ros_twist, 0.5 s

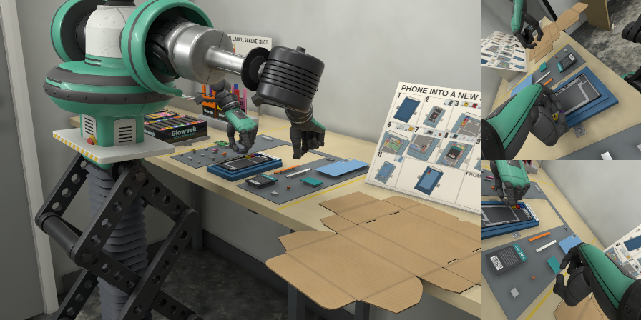R 390 -231 95, 1 0 -100, 90 43 1, 2, tips 17 34 107, 18 60 108, 6 43 75, -10 40 66, -21 39 60. L 404 42 38, 0 1 -100, -5 100 1, 0, tips 18 -35 106, 19 -55 108, 6 -44 65, -10 -41 58, -21 -41 52. Base. Camera -534 -1125 522, 59 74 -32, 78 -63 -1

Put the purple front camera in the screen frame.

right_twist: {linear: {x: 0.000, y: 0.000, z: 0.000}, angular: {x: 0.00, y: 0.00, z: 0.00}}
right_gripper: {position: 0.003}
right_thumb: {thumb_x: 0.000, thumb_y: 0.000, thumb_z: 0.000}
right_index: {index_x: 0.000, index_y: 0.000, index_z: 0.000}
right_middle: {middle_x: 0.000, middle_y: 0.000, middle_z: 0.000}
right_ring: {ring_x: 0.000, ring_y: 0.000, ring_z: 0.000}
right_little: {little_x: 0.000, little_y: 0.000, little_z: 0.000}
left_twist: {linear: {x: 0.114, y: -0.113, z: -0.013}, angular: {x: -0.01, y: 0.00, z: 0.01}}
left_gripper: {position: 0.000}
left_thumb: {thumb_x: 0.000, thumb_y: 0.000, thumb_z: 0.000}
left_index: {index_x: 0.000, index_y: 0.000, index_z: 0.000}
left_middle: {middle_x: 0.000, middle_y: 0.000, middle_z: 0.000}
left_ring: {ring_x: 0.000, ring_y: 0.000, ring_z: 0.000}
left_little: {little_x: 0.000, little_y: 0.000, little_z: 0.000}
cmd_vel: {linear: {x: 0.000, y: 0.000}, angular: {z: 0.000}}
